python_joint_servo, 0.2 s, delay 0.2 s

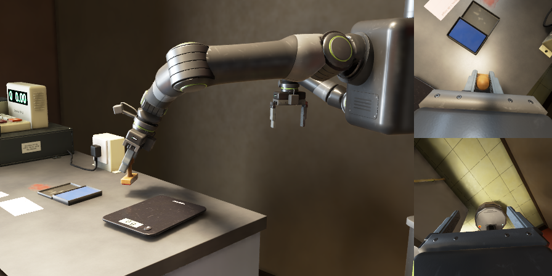R joints 62 -21 56 -4 -115 29, 595 73 1034, 0 0 -100, 0 -100 0, 110. L joints -22 86 93 59 -59 74, 361 699 974, 19 39 -90, 90 -44 0, 26. Torso joints 795. Camera -894 828 1318, 94 -28 -20, -28 -96 1
right.servo_j([1.078, -0.371, 0.984, -0.070, -2.007, 0.512])
right.gripper.move(0.110)
left.servo_j([-0.393, 1.502, 1.629, 1.028, -1.023, 1.295])
left.gripper.move(0.026)
torso.move(0.795)

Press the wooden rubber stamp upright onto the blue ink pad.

right.servo_j([1.078, -0.370, 0.983, -0.070, -2.007, 0.512])
left.servo_j([-0.283, 1.442, 1.219, 1.328, -0.855, 0.510])
left.gripper.move(0.000)
